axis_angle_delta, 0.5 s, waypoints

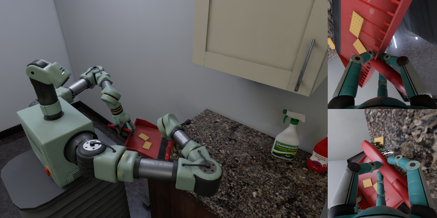R 484 -168 115, 53 39 -75, -60 -45 -66, 24, tips 0 -12 141, 24 8 146, -23 6 145. L 348 26 89, 18 -19 -97, -98 -2 -18, 1, tips 0 3 145, 11 -9 145, -7 -3 146. Camera -151 -754 810, 60 60 -53, 70 -71 -2

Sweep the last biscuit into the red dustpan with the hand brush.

right position: 0.0 0.1 0.1; gripper: 0.9; thumb: 0.0 0.1 0.0; index: -2.1 -0.6 -1.0; middle: 1.9 -0.4 -0.8
left position: 0.0 0.0 0.1; rotation: 0.23 -0.97 -0.06 0.5; gripper: 4.1; thumb: 0.0 -3.0 -2.4; index: -3.5 2.4 -3.6; middle: 3.2 2.2 -3.1
